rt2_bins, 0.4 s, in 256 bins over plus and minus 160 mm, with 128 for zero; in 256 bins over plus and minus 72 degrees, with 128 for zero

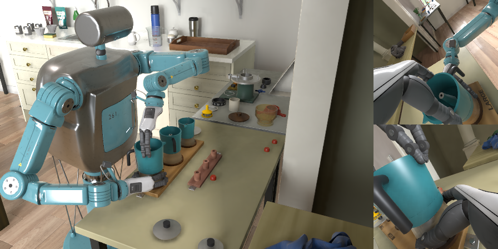R 373 -136 44, -22 93 -31, 97 23 1, 85, tips 16 -3 125, 23 97 127, 6 98 126. L 372 -133 164, -1 1 -100, -30 95 2, 94, tips 24 11 124, 19 -100 126, 1 -96 125. Base. Camera 937 -996 740, -39 81 -44, 90 43 -2

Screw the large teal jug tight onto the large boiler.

0 128 128 128 128 128 128 71 127 127 129 128 128 128 128 128 128 127 129 128 127 127 84 46 122 128 127 129 128 128 129 129 128 128 128 128
